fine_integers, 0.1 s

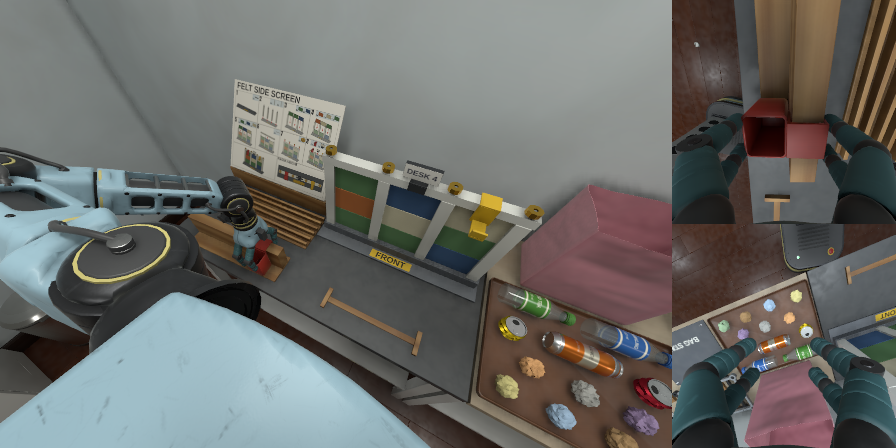R 434 -276 361, 1 0 -100, 14 99 0, 55, tips 19 -36 131, 19 35 131, -19 36 131, -19 -36 131. L 251 444 84, 0 0 -100, 97 24 0, 79, tips 19 48 131, 19 -48 132, -19 -48 131, -19 48 132. Base. Head 39 52. Camera 110 48 666, 48 39 -79, 63 -78 0
43436,-27599,36062,2248,31281,33,5528,1887,-3618,13096,1857,3529,13138,-1857,3580,13096,-1857,-3590,13119,25071,44444,8379,-19328,-24740,-43,7935,1865,4754,13144,1857,-4802,13183,-1857,-4777,13140,-1857,4762,13192,0,0,0,6825,9031

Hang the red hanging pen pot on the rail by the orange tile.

43447,-27575,36069,2248,31281,27,5564,1886,-3637,13098,1857,3563,13141,-1857,3614,13099,-1857,-3623,13121,25092,44427,9219,-19320,-24750,-46,6436,1864,4017,13231,1857,-3592,13238,-1857,-3418,13173,-1857,3560,13242,2,-4,-4,6823,9031
